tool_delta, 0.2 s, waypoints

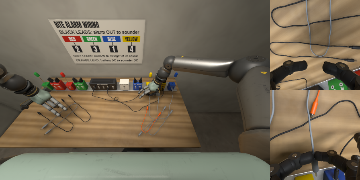R 112 595 410, -30 95 -9, -94 -31 -12, 0, tips 0 -11 129, 23 78 145, 0 6 131, -23 78 145. L -519 531 297, 13 99 8, -77 5 64, 24, tips 0 22 129, 23 -101 131, 0 -20 131, -23 -102 130. Base. Head 0 52. Camera 659, 0 79 62, 100 0 0

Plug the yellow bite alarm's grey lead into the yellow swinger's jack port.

R479485508498498510500t500508495i500500499m500487491r500500501 L500500500500500500499t500500500i500497497m500500500r500499499 B500500500 E499500
